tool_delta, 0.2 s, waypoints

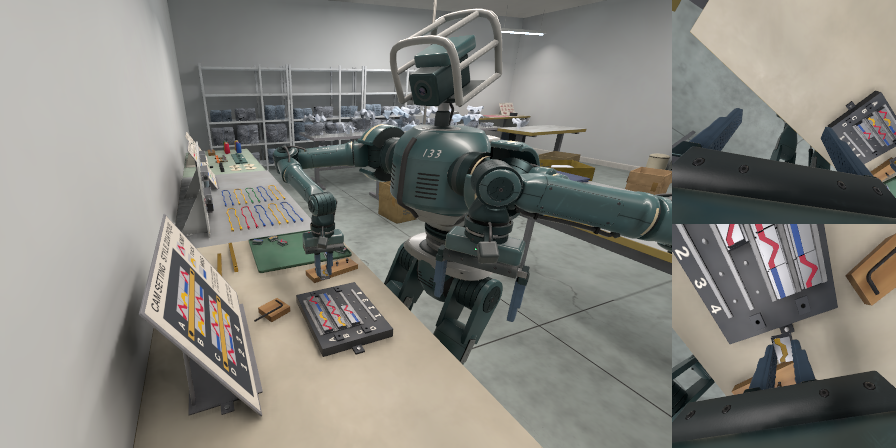R -38 501 854, 0 100 0, -97 0 -26, 21. L 237 342 481, 0 100 0, -82 0 57, 110. Base. Camera 574, 0 38 92, 100 0 0

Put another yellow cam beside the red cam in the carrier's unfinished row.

R564486500500500492491 L500500500500500500500 B500500500
